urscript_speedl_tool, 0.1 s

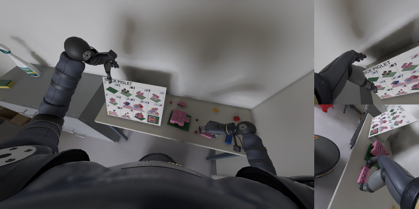R 321 679 189, 1 100 0, -91 1 41, 59, tips 15 9 124, 23 83 125, 6 83 125, -10 40 59, -21 40 54. L -237 397 441, 0 100 0, -9 0 -100, 96, tips 15 12 123, 21 -106 124, 4 -106 125, -13 -107 122, -28 -104 102. Base. Camera 1508, 0 85 52, 100 0 0

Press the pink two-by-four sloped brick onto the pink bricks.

speedl(in_tool([-0.056, 0.155, -0.066, 0.00, -0.04, -1.19]), a=5) # right
rq_move(139) # right
set_thumb([0.000, 0.000, 0.000]) # right
set_index([0.009, 0.011, -0.001]) # right
set_middle([0.000, 0.000, 0.000]) # right
set_ring([0.000, 0.000, 0.000]) # right
set_little([0.000, 0.000, 0.000]) # right
speedl(in_tool([0.000, 0.000, 0.000, 0.00, 0.00, 0.00]), a=5) # left
rq_move(0) # left
set_thumb([0.000, 0.000, 0.000]) # left
set_index([0.000, 0.000, 0.000]) # left
set_middle([0.000, 0.000, 0.000]) # left
set_ring([0.000, 0.000, 0.000]) # left
set_little([0.000, 0.000, 0.000]) # left
set_base([0.000, 0.000, 0.00])
